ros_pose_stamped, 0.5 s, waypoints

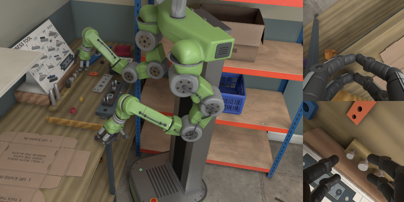R 414 -519 102, 30 -32 -90, -11 92 -37, 46, tips 18 -31 147, 18 31 147, -18 31 147, -18 -31 147. L 398 80 32, 45 -16 -88, 83 44 34, 0, tips 18 10 146, 18 -4 146, -18 -6 146, -18 7 146. Base. Camera 528 1002 985, -29 -73 -62, -94 34 3
right_pose: {position: {x: 0.4136, y: -0.5195, z: 0.1022}, orientation: {x: -0.081, y: 0.971, z: -0.178, w: 0.138}}
right_gripper: {position: 0.0461}
right_thumb: {thumb_x: 0.0184, thumb_y: -0.0311, thumb_z: 0.1468}
right_index: {index_x: 0.0184, index_y: 0.0309, index_z: 0.1468}
right_middle: {middle_x: -0.0184, middle_y: 0.0309, middle_z: 0.1466}
right_ring: {ring_x: -0.0184, ring_y: -0.0311, ring_z: 0.1465}
left_pose: {position: {x: 0.3981, y: 0.0804, z: 0.0319}, orientation: {x: 0.527, y: 0.813, z: 0.055, w: 0.241}}
left_gripper: {position: 0.0000}
left_thumb: {thumb_x: 0.0184, thumb_y: 0.0097, thumb_z: 0.1458}
left_index: {index_x: 0.0184, index_y: -0.0035, index_z: 0.1456}
left_middle: {middle_x: -0.0184, middle_y: -0.0064, middle_z: 0.1460}
left_ring: {ring_x: -0.0184, ring_y: 0.0065, ring_z: 0.1457}
base: {forward: 0.0000, left: 0.0000, turn_left: 0.000}

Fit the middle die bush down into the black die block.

right_pose: {position: {x: 0.3662, y: -0.6617, z: 0.1006}, orientation: {x: 0.218, y: 0.942, z: -0.212, w: 0.139}}
right_thumb: {thumb_x: 0.0184, thumb_y: -0.0309, thumb_z: 0.1467}
right_index: {index_x: 0.0184, index_y: 0.0307, index_z: 0.1469}
right_middle: {middle_x: -0.0184, middle_y: 0.0307, middle_z: 0.1466}
right_ring: {ring_x: -0.0184, ring_y: -0.0309, ring_z: 0.1465}
left_pose: {position: {x: 0.3982, y: 0.0802, z: 0.0318}, orientation: {x: 0.527, y: 0.813, z: 0.055, w: 0.241}}
left_thumb: {thumb_x: 0.0184, thumb_y: 0.0082, thumb_z: 0.1455}
left_index: {index_x: 0.0184, index_y: -0.0004, index_z: 0.1443}
left_middle: {middle_x: -0.0184, middle_y: -0.0026, middle_z: 0.1445}
left_ring: {ring_x: -0.0184, ring_y: 0.0027, ring_z: 0.1443}
